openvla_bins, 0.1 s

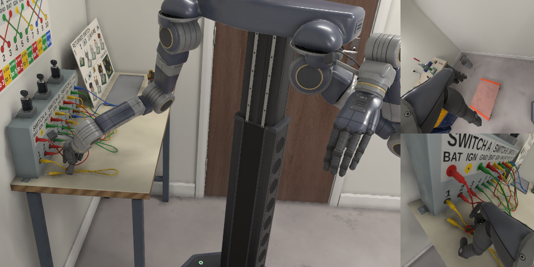R -465 121 1474, -31 87 37, -39 -48 79, 34, tips 15 13 110, 15 82 110, 6 43 75, -10 40 66, -21 39 59. L 297 45 910, -5 86 50, 58 -39 72, 96, tips 15 12 123, 21 -106 124, 4 -106 125, -13 -107 122, -28 -104 102. Base. Camera 885, 5 -86 -50

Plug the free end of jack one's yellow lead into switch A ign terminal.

130 123 123 128 128 128 90 128 128 128 128 128 128 128 128 128 128 128 128 128 128 128 128 128 128 128 128 128 255 128 128 128 128 128 128 128 128 128 128 128 128 128 128 128 128 128 128
